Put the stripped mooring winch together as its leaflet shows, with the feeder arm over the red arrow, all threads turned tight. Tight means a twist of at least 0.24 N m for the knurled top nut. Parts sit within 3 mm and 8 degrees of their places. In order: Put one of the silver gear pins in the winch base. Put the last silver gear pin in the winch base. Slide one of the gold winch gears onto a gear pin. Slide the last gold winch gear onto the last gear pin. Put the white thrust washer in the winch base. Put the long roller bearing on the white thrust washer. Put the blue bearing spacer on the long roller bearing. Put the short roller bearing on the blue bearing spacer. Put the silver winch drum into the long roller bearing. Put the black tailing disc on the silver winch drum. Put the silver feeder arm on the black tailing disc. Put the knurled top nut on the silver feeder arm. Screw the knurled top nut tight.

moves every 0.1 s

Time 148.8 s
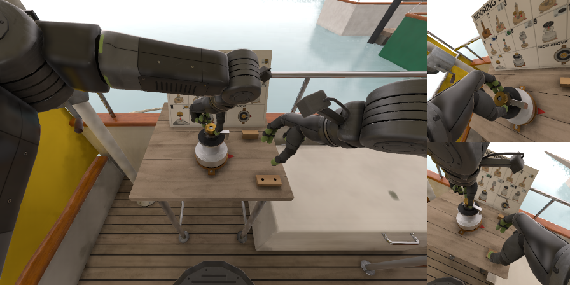C547 R533575313466594500499500600057t515511624i524583626m506582625r490540566l478540559e624544264 L496581340500600501557501418034t515480624i524431626m506430625r490460566l478460559e436519299 E500538

L499499499499536500500i500506500m500505500e470499496
L499499499500535500500t500496499i500502499m500502499
L500499498500535499500t501485497i499507498m500505498r500500498l501500499
L500499498500536499500t502473493i498512496m499510496r500500497l500500497
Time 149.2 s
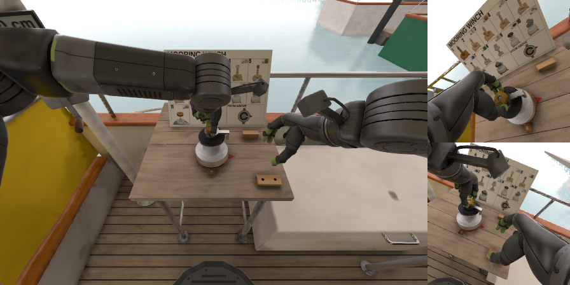C547 R534575313466594500499500600057t515511624i524583626m506582625r490540566l478540559e625544264 L496581340500600500515500401030t516478624i524434625m506433625r490460565l479460559e423520297 E500538

L499499499500536500500t502470490i498515495m499514494l501500497
L499499499500535500500t501478494i498511496m500510496r500500497e471510494
L499499499500535500500i498512496r500500497l501499498
L499499499500535499500t501475492i498513496m500511496l500500498
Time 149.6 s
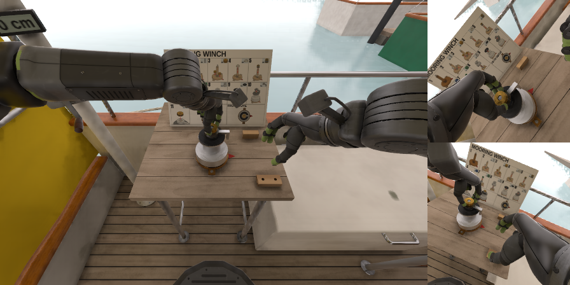C547 R534575313466594500499500600057t515511624i524583626m506582625r490540566l478540559e625544264 L496581340499600500464500407028t516476624i524434625m506433624r490460562l479460556e411524295 E500538

L499499499500536499500t500476493m500510496r500500497l500500498
L499499499500536500500t500481495i498510497m500508497l500500498
L499499499500535500500r500499497l500499498
L499499499500535500500t500478493i498512496m500510496l500499498e495520503
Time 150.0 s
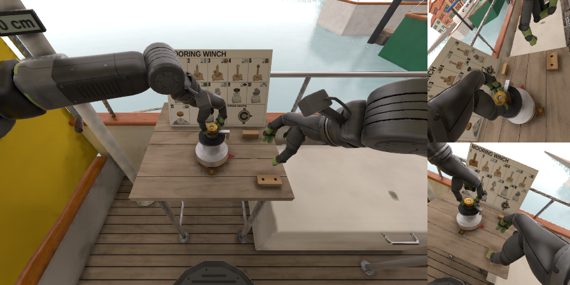C547 R534575313466594500499500600057t515511624i524583626m506582625r490540566l478540559e625544264 L496581340500600500418500442028t516476624i524434625m506433625r491459558l479459553e405533295 E500538

L498499499500536500500t500475492i498514496m500511496r499499498
L498499499500537500500t500472490i498515495m500513495r499499499l500499499
L499499499500536500500t500472491l500499499
L499499499500536500500r500499499e517515510
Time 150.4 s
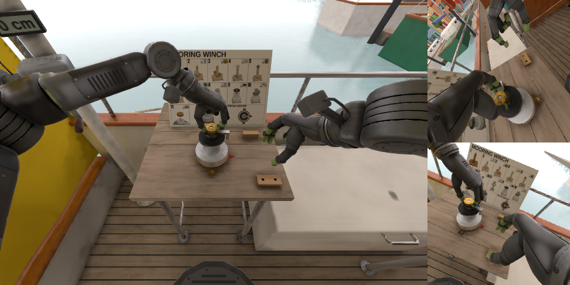C547 R534575313466594500499500600057t515511624i524583626m506582625r490540566l478540559e625544264 L496582340500600500400500491027t516476624i524434625m506433625r490458557l478458551e407542298 E500538

L499499499500536500500r500499499
L498499499500536500500
L498499499500536500500
L499499499500536501500e536502511
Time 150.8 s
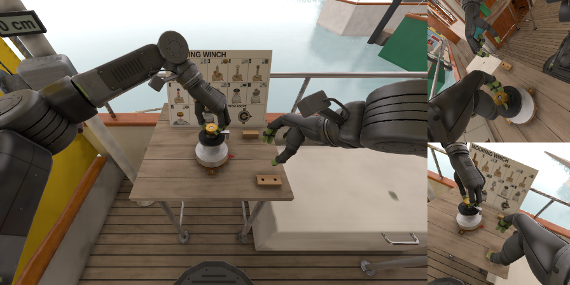C547 R534575313466594500499500600057t515511624i524583626m506582625r490540566l478540559e625544264 L496582340501600500407501536027t516476624i524434625m506433625r490458556l478458551e417547302 E500538

L499498499500534501500
L499498499500522501500
hold
hold
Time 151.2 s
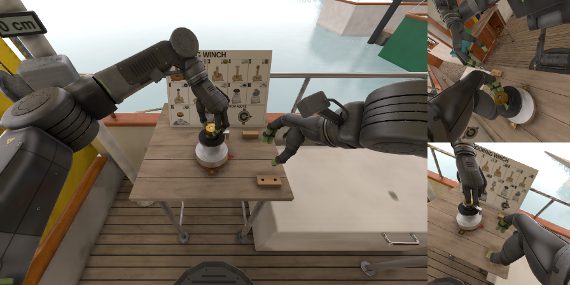C547 R534576313466594500499500600057t515511624i524583626m506582625r490540566l478540559e625545264 L496582340501600500423501563027t516476624i524434625m506433625r490458556l478458551e426547305 E500538

hold
Lt499486497i499508498m500507498
L499498499500498500500t501500500i500500501m500501500
Lt500501500i500499500m500499500
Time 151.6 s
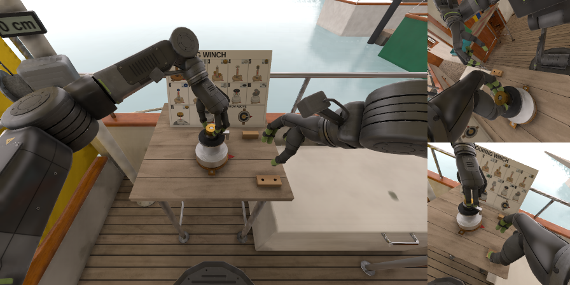C547 R534576313466594500499500600057t515511624i524583626m506582625r490540566l478540559e625545264 L496582340500600500422500562030t516477624i524432626m506432625r490458556l478458551e426547305 E500538

L498499499500496500500t500501500i500499500m500498500
L499499499500478501500t500501499i500498499m500498499
L499499500501458501500t500502500i500498500m500498500e459495488
L498499499501447500500t500503500i499497500m500497500
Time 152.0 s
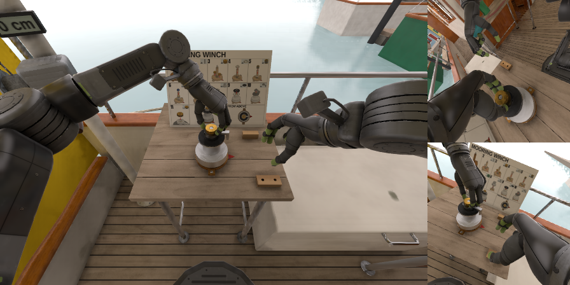C547 R534575313466594500499500600057t515511624i524583626m506582625r490540566l478540559e625544264 L496582340499600501403499526035t516479624i524430625m506430625r490458556l478458551e417546302 E500538

L499499498500446499500t500502500m500498500e460479482
L500499498500450498500
L500499499500455499500e482470485
L500499499500457499500t500499500r500502503l500500503
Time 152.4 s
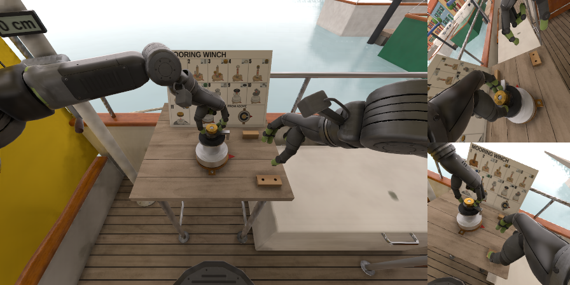C547 R534575313466594500499500600057t515511624i524583626m506582625r490540566l478540559e625545264 L496582340499600500410499456038t516481624i524428626m506428625r490458556l478458551e405536296 E500538

L500498500501458500500i500499500r500502506
L500499499500458500500m500499501r500500505l500501503
L500499499500456500500t499499501r500500503l501503504e516481501
L499499500500452500500t499499500m500499500r500500502l501503504e524490507
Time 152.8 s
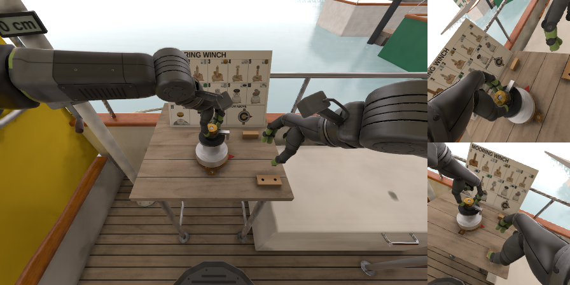C547 R534576313466594500499500600057t515511624i524583626m506582625r490540566l478540559e625545264 L496582340499600500446499416038t516480624i524427626m506427626r490459561l478459555e408525294 E500538

L499498500501456499500r500500502l500501504
L500498499501475499500r500500502l500500502
L499498499501491500500r500500502l500500502
Lr500500502
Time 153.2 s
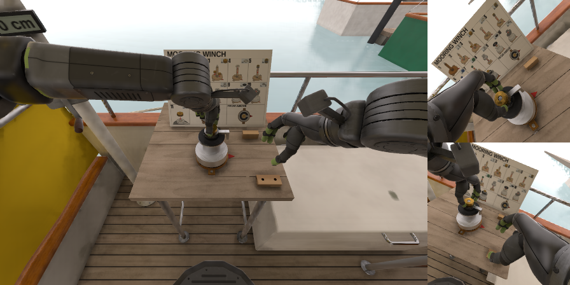C547 R534575313466594500499500600057t515511624i524583626m506582625r490540566l478540559e625544264 L496581340500600501484501401037t515479624i524427626m506427625r490459564l478461559e415522296 E500538

hold
L500499499499506500500t500496500i500505500m500504500r500501501
L500499499499519500500t500491500m500510500
L499499499500530500500t500497501i500506500m500504501
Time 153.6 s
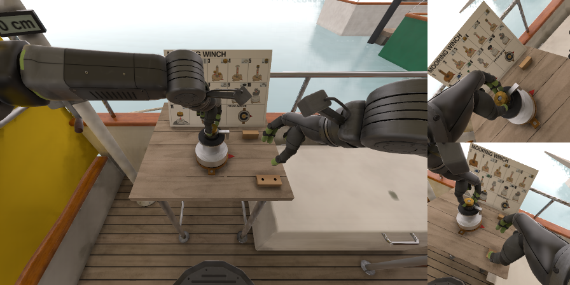C547 R534575313466594500499500600057t515511624i524583626m506582625r490540566l478540559e624544264 L496581340500600500472500404032t515478624i524431626m506431625r490460566l478461560e412524295 E500538

L498499499500535500500t500502500i500506500m500501500
L498500499500536500500t499491498i500504499m500504498l501500499
L499500499500536500500t500478494i499509497m500510496r500500498l501500497e486518499
L499499498500536500500t502467489i498515495m499514495r500500497
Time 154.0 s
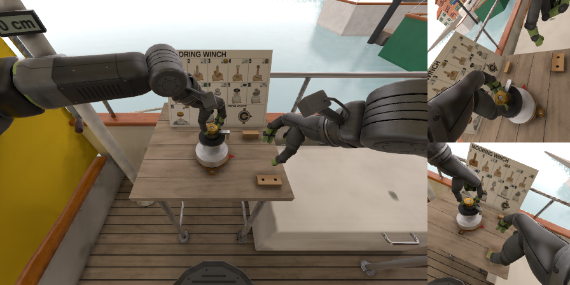C547 R534575313466594500499500600057t515511624i524583626m506582625r490540566l478540559e625545264 L496582340499600500424499435028t515476624i524432625m506433625r490460565l479461558e405531294 E500538

L500499498500536499500i498516495m499513495r500500497l501500497
L500499498500536499500t503469489i498517495m499514495r500500497l501500497
L499499498500536500500r500500497
L499499499500536500500r500500497l500500498e514517510
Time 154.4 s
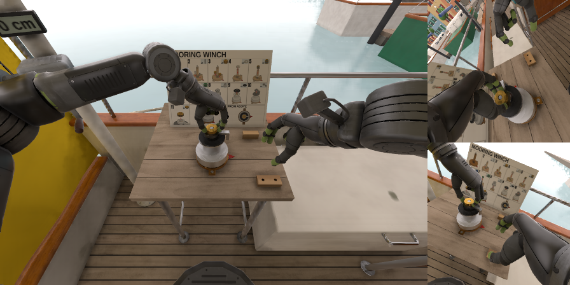C547 R534575313466594500499500600057t515511624i524583626m506582625r490540566l478540559e625544264 L496582340500600500402500482027t516475624i525433626m505434625r490460561l479461555e406541297 E500538

L499499499500536500500t502470489r500500497l500500498
L499499498500536500500
L499499498500536500500m501514494r500499498l500499498
L499499498501536500500e533504512
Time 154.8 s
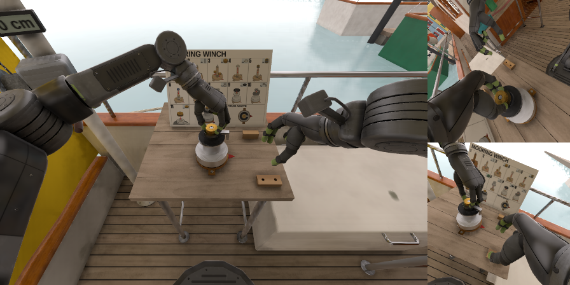C547 R534575313466594500499500600057t515511624i524583626m506582625r490540566l478540559e625544264 L496581340500600500404501527026t517475624i525433626m505434625r491460558l479461553e415546301 E500538

L499499498501536501500
L499499498500531501500t499470489r499499499l500499499
L499499498500518500500
hold
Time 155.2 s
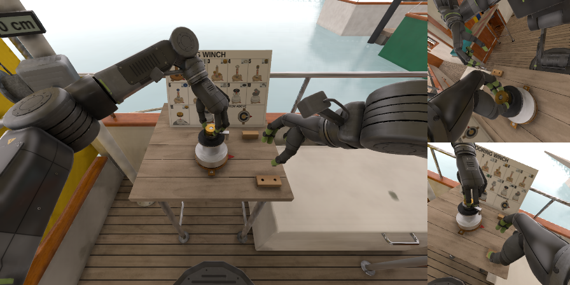C547 R534576313466594500499500600057t515511624i524583626m506582625r490540566l478540559e624544264 L496582340501600500423501563026t520475624i524433625m506435625r490459557l478459551e426547304 E500538

Lt495469489m500512495r500498499l500499499
hold
L498499498501502501500
L498499498501507501500t494470489
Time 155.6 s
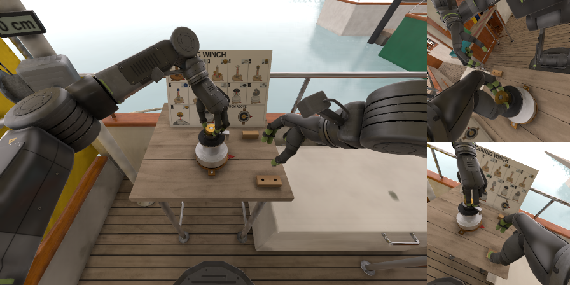C547 R533575313466594500499500600057t515511624i524583626m506582625r490540566l478540559e625544264 L496582340501600500423501564026t520475624i524433625m505435625r490457556l478458551e427547305 E500538

L498499498500509501500
hold
hold
L498499499501505501500t493470489
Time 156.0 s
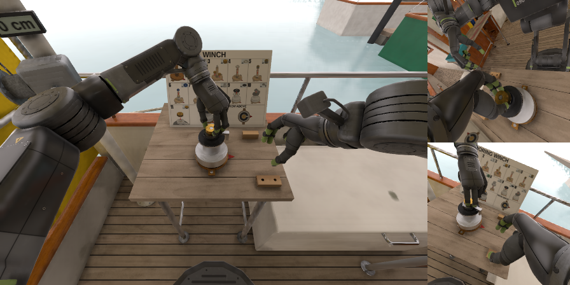C547 R533575313466594500499500600057t515511624i524583626m506582625r490540566l478540559e624544264 L496582340501600499429501570026t519475624i524433625m505435625r490457556l478458550e429547305 E500538

L498499499501507501500
L498499499501505500500
L498499499501503500500
Lt492470489
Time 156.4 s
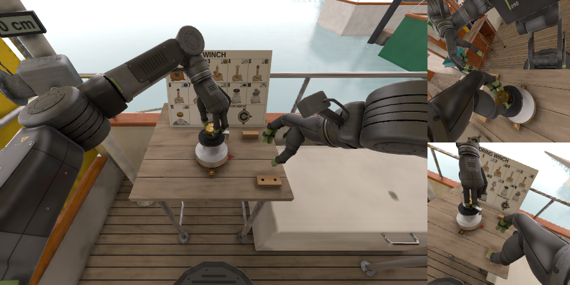C547 R533575313466594500499500600057t515511624i524583626m506582625r490540566l478540559e624544264 L496582340501600500433501575026t519475624i524433626m505435625r490457556l478458550e431547305 E500538

hold
L498499499500499501500t496478493i498513496m501509496
L498499499501494501500t498492498i499504499m500503499
L498499499501489501500t501500500i500499500m500499500e488497498
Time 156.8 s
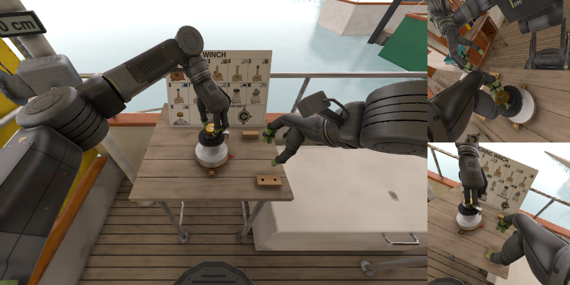C547 R533575313466594500499500600057t515511624i524583626m506582625r490540566l478540559e624544264 L496582340500600500429500570028t518476624i524432626m505434625r490457556l478458550e431547305 E500538

L498499499501491500500t501501500i500499500m500499500
Lt501501500i500498500m500498500
Lt501502500i500498500m500498500
L499498499t500505500i500495500m500495500r500501501l500501501
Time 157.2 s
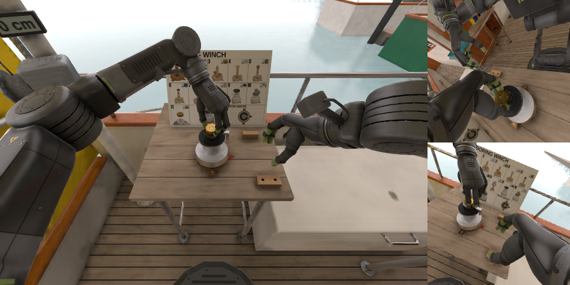C547 R534575313466594500499500600057t515511624i524583626m506582625r490540566l478540559e625544264 L496582340500600500425500566033t519478624i525429626m505431625r490457556l478458550e428546305 E500538

L499492499t498510500i500490500m501488500r500503503l501503503
L498484499t497508500i499491500r500502506l500501504
L493476497500497500500t497505500l500501503
L485470494500494500500r500500503l501500505
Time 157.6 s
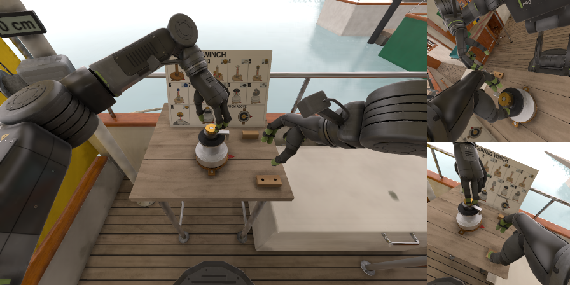C547 R534576313466594500499500600057t515511624i524583626m506582625r490540566l478540559e624544264 L494574340500600500423500564052t516487624i524420626m506420625r490460562l478460555e427544305 E500538

L472473491500489500500r500500502l501501504e466488490
L462481488500485500500r500500502l501500504e453492485
L456485486500482500500r500500502l500500502e447496480
L456485485500481500500r500500502e449498477
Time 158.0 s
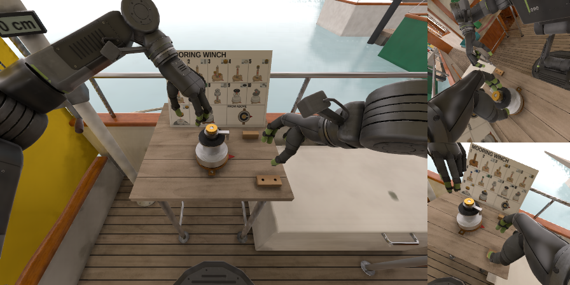C547 R534575313466594500499500600057t515511624i524583626m506582625r490540566l478540559e625544264 L481567336500600501412499548053t516487624i524420626m506419625r490460564l479461559e409540299 E500538

L458486485499482500500r500500502e454499475
L462488487499484500500e461498475
L472490490500488499500e472497480
L482494493500492500500
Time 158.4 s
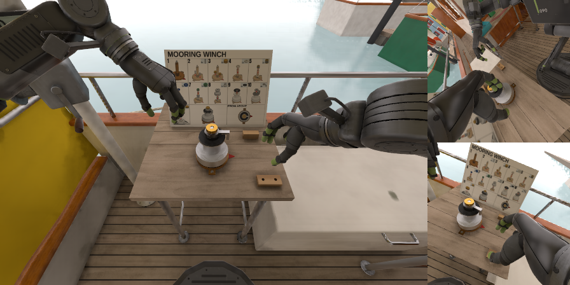C547 R534575313466594500499500600057t515511624i524583626m506582625r490540566l478540559e625544264 L465562330500600501403500525053t516487624i524420626m506419625r490460566l479461559e393539288 E500538

L492497497
hold
hold
hold
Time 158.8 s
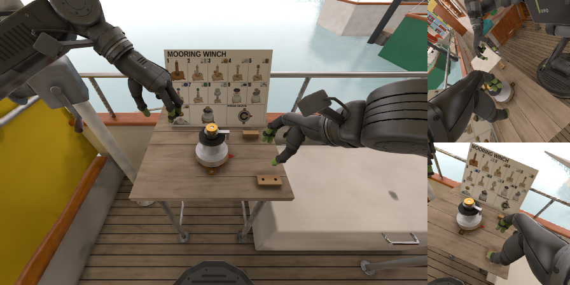C547 R534575313466594500499500600057t515511624i524583626m506582625r490540566l478540559e625544264 L463561330500600500403500523053t516487624i524420626m506419625r490460566l479461559e391539287 E500538

hold
hold
hold
hold
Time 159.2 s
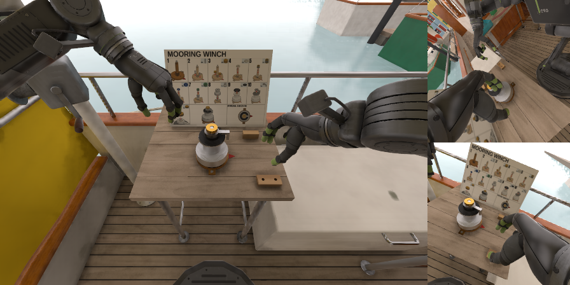C547 R534575313466594500499500600057t515511624i524583626m506582625r490540566l478540559e625544264 L463561330500600500403500524053t516487624i524420626m506419625r490460566l479461559e391539287 E500538

hold
hold
hold
hold
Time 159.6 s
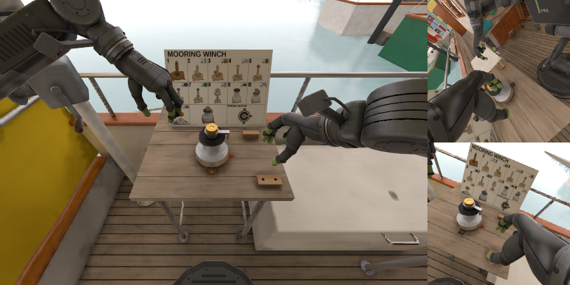C547 R534575313466594500499500600057t515511624i524583626m506582625r490540566l478540559e625544264 L463561330500600500403500524053t516487624i524420626m506419625r490460566l479461559e391539287 E500538

done
